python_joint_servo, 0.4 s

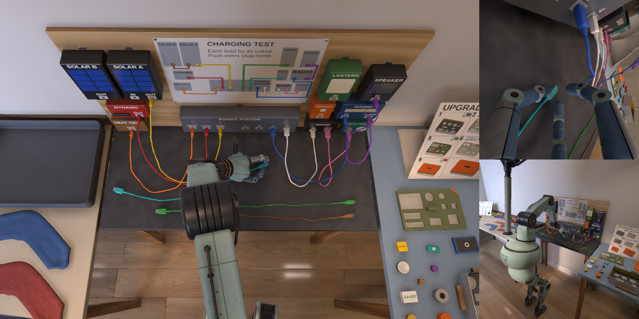R joints -17 56 90 97 -56 29, 576 -16 793, 37 -72 -59, -64 -66 40, 26, tips 0 -22 146, 19 10 146, -18 10 146. Torso joints 263. Base. Camera 178 31 1877, 35 2 -94, 9 -100 1
arm.servo_j([-0.302, 0.979, 1.573, 1.699, -0.978, 0.508])
arm.gripper.move(0.026)
arm.move_thumb(0.000, -0.022, 0.146)
arm.move_index(0.019, 0.010, 0.146)
arm.move_middle(-0.018, 0.010, 0.146)
torso.move(0.263)
base.move(0.000, 0.000, 0.000)

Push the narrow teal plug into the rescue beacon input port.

arm.servo_j([-0.294, 1.011, 1.557, 1.676, -0.967, 0.526])
arm.gripper.move(0.014)
arm.move_thumb(0.000, -0.014, 0.146)
arm.move_index(0.011, 0.007, 0.146)
arm.move_middle(-0.011, 0.006, 0.146)
